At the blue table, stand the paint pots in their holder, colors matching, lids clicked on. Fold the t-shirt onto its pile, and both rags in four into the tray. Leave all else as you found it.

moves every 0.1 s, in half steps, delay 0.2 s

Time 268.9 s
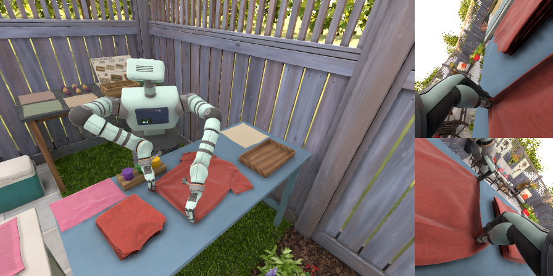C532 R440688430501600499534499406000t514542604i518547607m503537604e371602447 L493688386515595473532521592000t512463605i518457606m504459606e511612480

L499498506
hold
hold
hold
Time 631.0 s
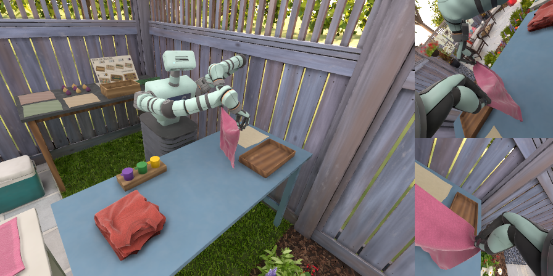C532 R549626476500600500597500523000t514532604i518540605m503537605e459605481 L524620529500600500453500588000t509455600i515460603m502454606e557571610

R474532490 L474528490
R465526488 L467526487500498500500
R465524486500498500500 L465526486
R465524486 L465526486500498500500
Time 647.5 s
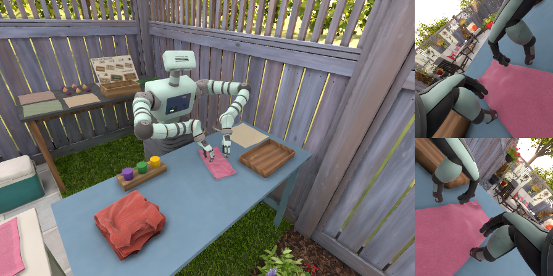C532 R510683486509600500565494424035t513516605i517564606m504563605e429625463 L534683498495600493482506598036t512485604i518436605m503437605e567610582

R498500502 L498500500
R498504502 L498504500
R498510502500502500500 L496512503
R498516500 L496516503
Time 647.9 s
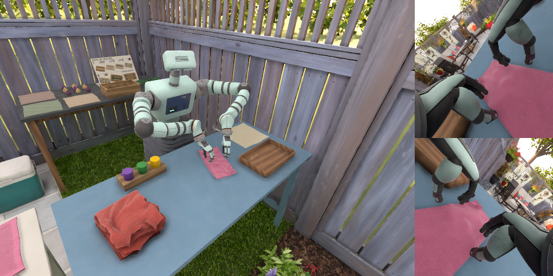C532 R510684486509600500565495424035t513516605i517564606m504563605e430624463 L534684498495600493482506598036t512485604i518436605m503437605e567610582

R496520501 L498520502
R496520503 L500520500500500502500
R498518502 L498520500
R498518502 L498518502e496510490
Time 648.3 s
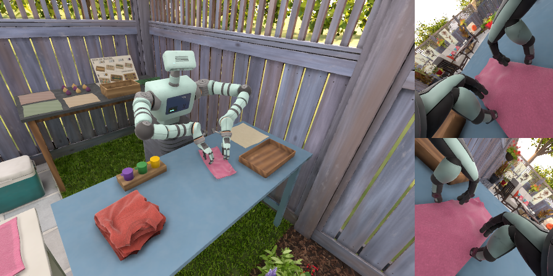C532 R509688486509600500564495423035t513516605i517564606m504563605e430626464 L534688498495600493482506598036t512485604i518436605m503437605e567613582

R498512502 L498512502e496506490
R498506502 L498506500e497508492
Le499510496
Rt500499500
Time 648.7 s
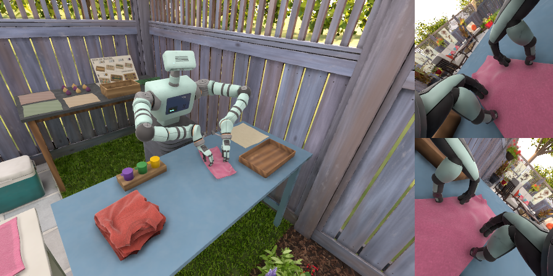C532 R509691486509600500564495423035t513516604i517564606m504563605e430629464 L534691498494600493482505598036t512485604i518436605m503437605e567615581

Rt500498500
R500502498 Lt501500501
R500502498500502500500 Lt502500501
Rt500498500
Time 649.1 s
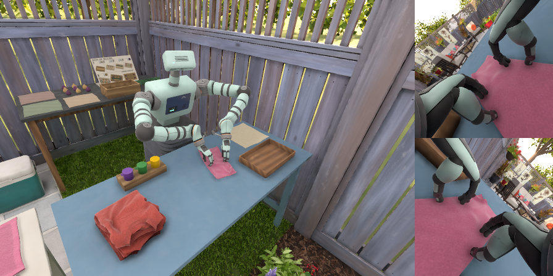C532 R509691486509600501564495423034t513516604i517564606m504563605e430630464 L534691498494600494482505598036t512485604i518436605m503437605e567615580

R500502500500500500500t500498501
hold
hold
Lt502500500
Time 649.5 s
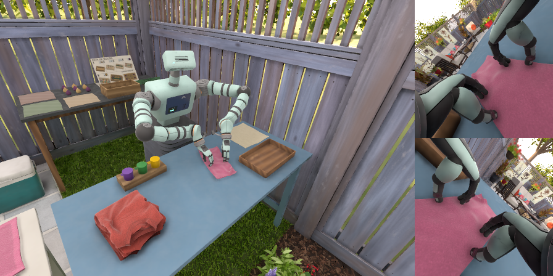C532 R509691486508600501564496423035t513516604i517564606m504563605e430630464 L534691498494600494483505598035t512485605i518436605m503437605e566615580

Rt500502500i500496500m500498500 Lt501497500i500503500m500502500
Rt500505500i500494500m500495500 Lt501495500i500505500m500505500
Ri500494500
Rt500505500i500494500m500495500 Lt501495500i500505500m500504500
Rt500505500i500494500m500495500 Lt501495500i500505500m500504500
Rt500505500i500494500 Lt501495500i500505500m500504500
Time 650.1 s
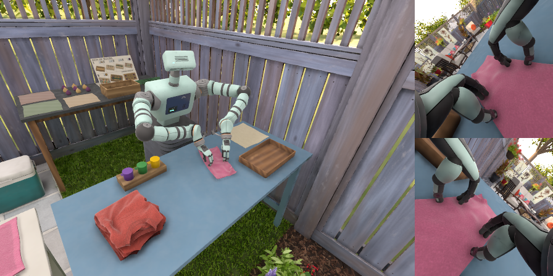C532 R509691486508600501564496423029t512518605i517559606m504559605e430630464 L534691498494600494483505598030t512483605i518440605m503440605e567615580

Rt500506500i500494500m500495500 Lt500494500i500505500m500504500
Rt500506499i500493499m500495500 L500506500t500494500i500505500m500504500
Rt500506499i500493499m500495500 Lt500494500i500505500m500504500
Rt500506500i500494500m500495500 Lt501498500i500505500m500505500
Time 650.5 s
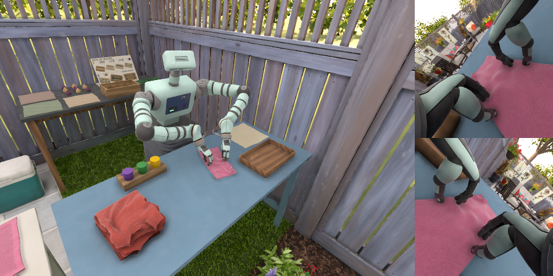C532 R509691486508600501564496423019t513521605i517552606m504554605e430630464 L534691498494600494482505598023t512481605i518446605m503445605e567615580

Ri500496500m500495500 Li500506500m500505500
Rt500504500i500495500m500495500 Li500506500m500505500
Rt500506500i500494499m500495500 Li500506500m500505500
Rt500507500m500495500 Li500506499m500505500
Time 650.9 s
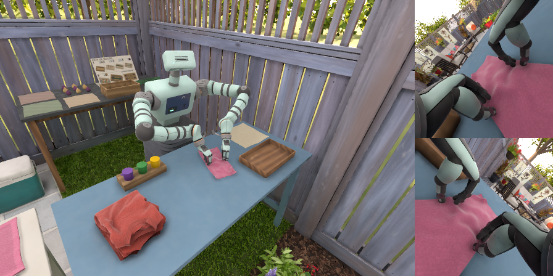C532 R509691486508600501564495423008t513526605i517545606m504548605e430630464 L533691498494600494482505598016t512479605i518452606m503450605e567615580

Ri500496499m500495500 Li500507498m500506499
Rt500508499m500494499 Lm500506499
Rt499509499 Lm500506500
Rm500496500 Lm500505500
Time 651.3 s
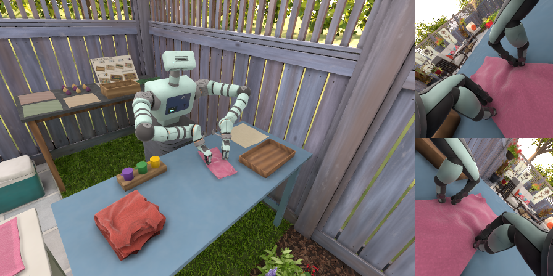C532 R509691486508600501564495423000t513530605i517540605m504543606e430630464 L534691498494600494482505598010t513480605i518459605m503455606e567615580

Rt500509499 Lt500495499i500498501m500500499
Rt501510497i500496498m500499499 Lt501484496i499504498m500503497
Rt502521492i499489495m500495497 Lt502475492i498511495m501505496
Rt503531486i497482491m501491495 Lt503471489i498515492m501508496
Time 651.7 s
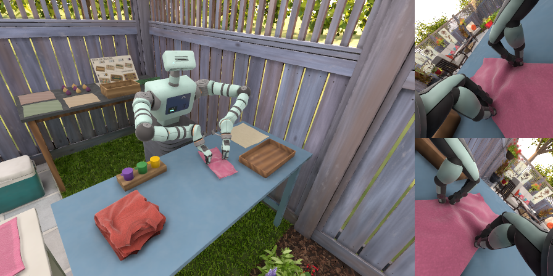C532 R509691486508600501564495423000t513533606i518540605m504539606e430630464 L534691498494600494482505598006t513479605i518461604m503460605e567615580

Rt504533485i497481490m501490495 Lt502478491
Lt502477490i498513492m500508496
hold
R498500500 Lm499509496
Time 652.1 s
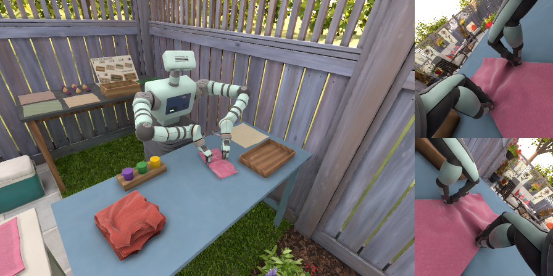C532 R509691486508600501564495423000t511537605i517539604m503537605e430630464 L534691498494600493482505598000t514470603i517464603m505460604e567616580

Ri497484491 L500502502
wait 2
Ri497483490 L498502500t502476489
hold
L498502502
hold
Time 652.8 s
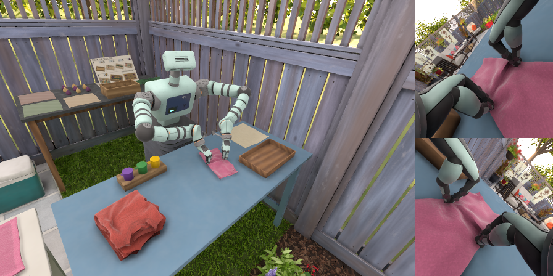C532 R509692486508600501564495423000t511539605i518539604m504537605e430630464 L534691497494600493482506598000t514470604i517464603m506461605e567616581

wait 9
R498496500e502494502 L498498502
R498492500e502490500 L498494502
R498486502 L498486502
R498480502 L498480502
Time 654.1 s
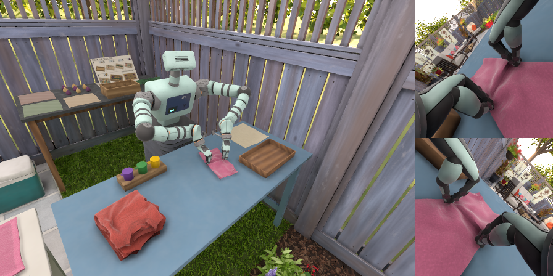C532 R509691486508600501564495423000t511539605i518539604m504537605e430629464 L534691497494600493482505598000t514470604i517464603m506461605e567615581

R498474502 L498476500
R498474502 L498476502
R500474500 L498474502
R500476500t501498500i500503501m500505500 L498474500
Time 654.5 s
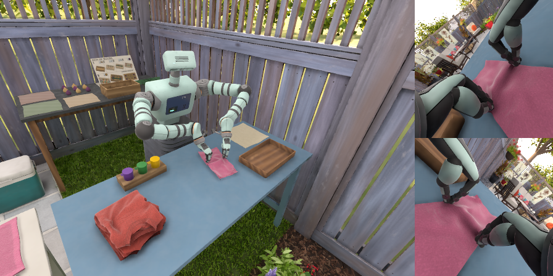C532 R509687486508600501564495423000t511539605i518539604m504537605e430626464 L534687497494600493482505598000t514470604i517464603m506461605e567613581

R498476502 L498476502
R498476502t500498500i500502501m499504501 L498476502
R498476502t500502498i500498499m499501500 L498476500
R498476502t500501499i500498500 L498478500
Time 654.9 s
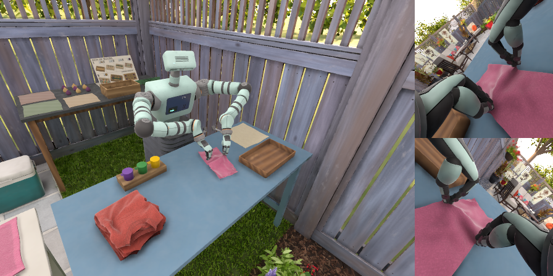C532 R509682486508600501564495423000t512537605i518543606m504541605e430623463 L534682498494600493482505598000t514470604i517464603m506461605e567609582

R498482500t500500499i500499500m500501500 L498484502
R500488500 L500488502
Rt500502499i500498500m500501501
hold
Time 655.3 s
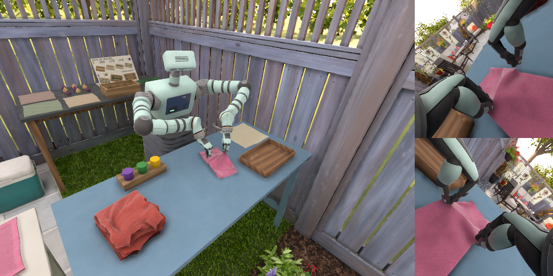C532 R509679486508600501564495423000t512537604i519543606m503541605e429620463 L534679498494600493482505598000t514470604i517464603m506461605e566607583

Rt500503499i500498499
Rt500504499m500499500
hold
hold
Rt500503499 L498502502
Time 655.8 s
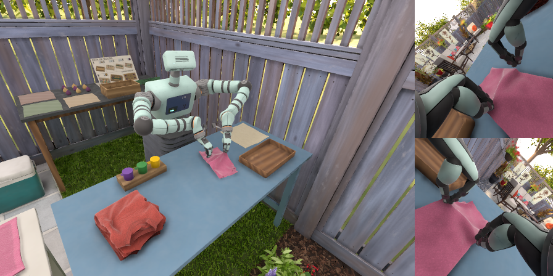C532 R509678486508600501564495423000t512537604i519542605m503541605e429620463 L534678497494600493482505598000t514470604i517464603m506461605e566606583

Rt500502499 L498506502
L496512503
L496518503
Rt500503499 L498522502
L498524502
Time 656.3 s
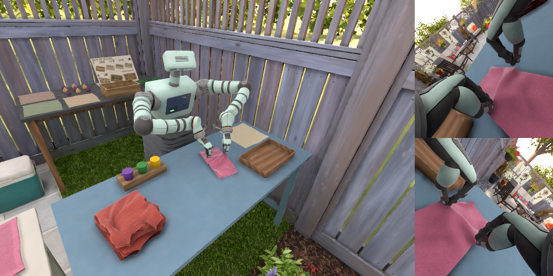C532 R509678486508600501564495423000t512537604i519542605m503541605e429620463 L534680498494600494482505598000t514470604i517464603m506461605e567608583

L496522503
L497522505
L499522504e496514490
L498522502e496512490
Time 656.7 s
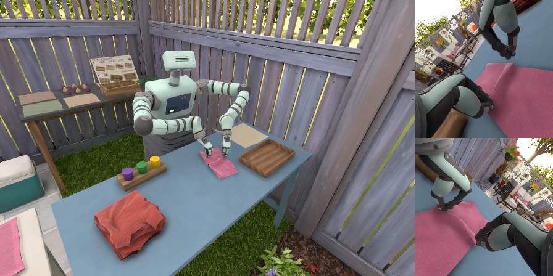C532 R509678486508600501564495423000t512537604i519542605m503541605e429620463 L534686498494600494482505598000t514470604i517464603m506461605e567612582

L498514502e496514490
L498508502e499512496
L498504502
hold
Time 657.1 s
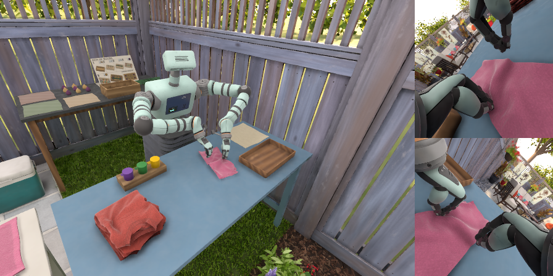C532 R509678486508600501564495423000t512537604i519542605m503541605e429620463 L534691498494600493482505598000t514470604i517464603m506461605e567615581

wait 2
Lt502478490i498512493m499508495
L498502500t500490496i500498500m498497499
Lt499509500i501480503m499484501
L500500500t500519501i502470503m500474501
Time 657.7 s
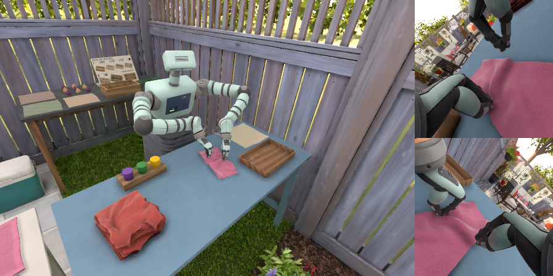C532 R509678486508600501564495423000t512537604i519542605m503541605e429620463 L534691498494600493482505598000t514470604i517464603m505461605e567615581

L500498498t500523502i501477502m501478501
L500498498t500519501i499480499m501481499
Lt500514500i499493498m501485498
L500500500t500511500i499497499m500494500
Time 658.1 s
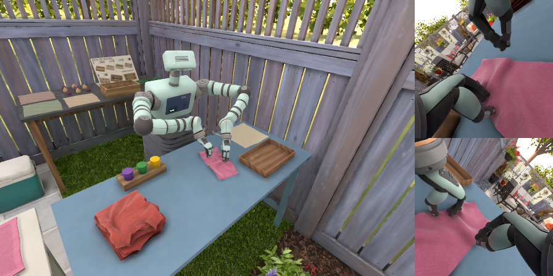C532 R509678486508600501564495423000t512537604i519542605m503541605e429620463 L534691498494600493482505598028t513481604i519439607m503441605e567615581

Li500501500m500501501
L502500500t499505500
Lt500494500i500503500m499500500
L500500500t500485500i500506500m499500500
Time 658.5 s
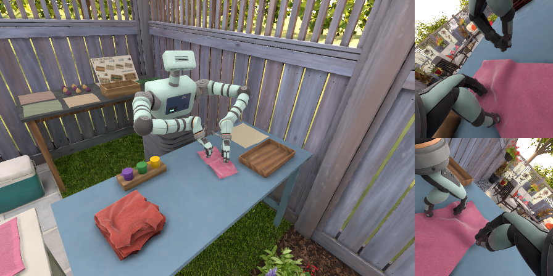C532 R509678486508600501564495423000t512537604i519542605m503541605e429620463 L534691497494600494482505598049t513492604i518432605m504429605e566615580

Lt500479498i499510499m500502500
Lt500480497m500504499
Lt500488498i500506499m500505500
Lt500497500
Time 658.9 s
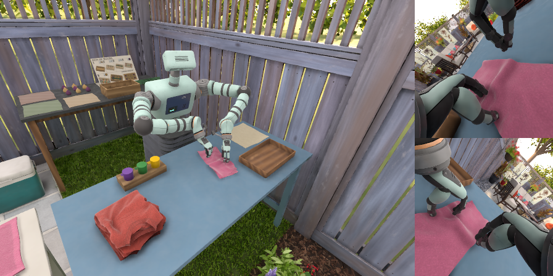C532 R509678486508600501564495423000t512537604i519542605m503541605e429620463 L534691497494600494482505598036t514483604i518438605m503431605e566615580

L498498502t500502501i500501500m500503500
Lt499503501
Lt499503501m500502500
Lt499503501
Lt499503501i500499501
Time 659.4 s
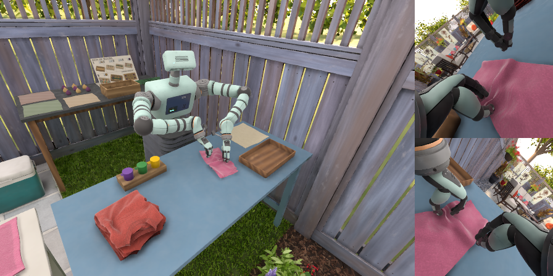C532 R509678486508600501564495423000t512537604i519542605m503541605e429620463 L534691497494600493482505598022t513474603i517443604m503437605e566615580

Rt500502499i500498500 Lt500503501
R500496498t500499500i500501501m500503500 L500496502t500503501
R501496496t500489501i501510502m500511501 L500490500
R506494487t499480501i500518501m499520502 L500478498
R509492480t500480500i501519500m500518500 L502466498
R510490474i500514499m501511499 L503464493t500506500i501496500
